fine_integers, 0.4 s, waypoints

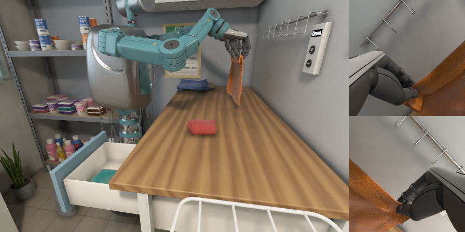R 642 -82 1124, 30 3 -95, 95 8 30, 0, tips 15 36 125, 22 51 126, 9 52 125. L 638 133 1124, 30 -1 -95, -95 5 -30, 0, tips 16 -36 125, 21 -52 126, 6 -51 124. Base. Camera 487 -1004 1163, -17 92 -36, 98 18 -2
64200,-8197,112364,19754,21478,3411,27,1531,3616,12481,2201,5122,12597,863,5164,12536,63759,13267,112358,-20062,21082,-3265,49,1615,-3586,12457,2143,-5179,12610,551,-5091,12434,0,0,0

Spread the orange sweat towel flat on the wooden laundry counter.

65618,-8492,110591,19818,21389,3223,0,1988,7375,10527,1784,2574,11280,484,4007,11924,65434,12928,110576,-19959,21287,-3131,0,1992,-7215,10565,1819,-2486,11182,489,-4066,11831,1,3,3
